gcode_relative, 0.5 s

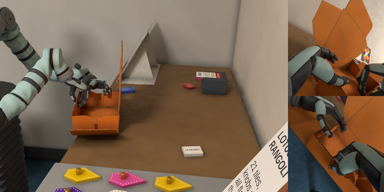R 481 26 56, -10 -4 -99, 93 34 -10, 0, tips 14 32 104, 18 41 105, 4 40 104. L 532 102 78, 8 -99 -13, -99 -7 -10, 53, tips 14 -7 105, 18 -72 106, 4 -73 105. Base. Camera 877 -1057 556, -12 92 -38, 99 14 2

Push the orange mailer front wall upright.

T1 M100 (thumb) -1.1 -3.5 4.0
T1 M100 (index) 0.5 2.9 3.0
T1 M100 (middle) -0.1 1.1 0.8
T2 G91 G1 X0.6 Y-1.3 Z0.8 A0.2 B-0.1 C2.2 S52.7
T2 M100 (thumb) -1.2 0.4 0.1
